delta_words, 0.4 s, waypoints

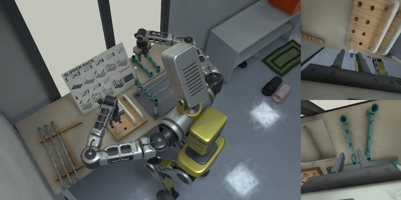R -51 1452 1238, 1 100 0, 76 0 64, 40. L -194 1398 733, 0 100 0, 79 0 61, 38. Base. Camera 1573, 0 85 53, 100 0 0

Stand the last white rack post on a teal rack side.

R left 4 down 9 tipaway 0 L right 0 B500500500
